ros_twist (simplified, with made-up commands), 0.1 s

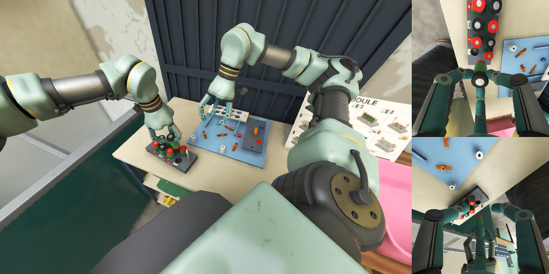R 397 -315 1065, 5 31 -95, -69 70 19, 47, tips 0 -32 146, 27 16 147, -27 16 146. L 445 -158 1018, 0 -18 -98, 82 -56 10, 26, tips 0 20 146, 18 -10 146, -19 -10 146. Base. Head -37 47. Camera 89 -52 1392, 54 -41 -73, -60 -80 0

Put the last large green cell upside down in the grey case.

right_twist: {linear: {x: -0.009, y: -0.037, z: 0.002}, angular: {x: -0.65, y: 0.10, z: -0.11}}
right_gripper: {position: 0.048}
right_thumb: {thumb_x: 0.000, thumb_y: 0.000, thumb_z: 0.000}
right_index: {index_x: 0.000, index_y: 0.000, index_z: 0.000}
right_middle: {middle_x: 0.000, middle_y: 0.000, middle_z: 0.000}
left_twist: {linear: {x: 0.005, y: -0.015, z: -0.010}, angular: {x: 0.34, y: -0.01, z: 0.04}}
left_gripper: {position: 0.011}
left_thumb: {thumb_x: 0.000, thumb_y: 0.000, thumb_z: 0.000}
left_index: {index_x: 0.000, index_y: 0.000, index_z: 0.000}
left_middle: {middle_x: 0.000, middle_y: 0.000, middle_z: 0.000}
cmd_vel: {linear: {x: 0.000, y: 0.000}, angular: {z: 0.00}}
head: {pan: 0.00, tilt: 0.00}
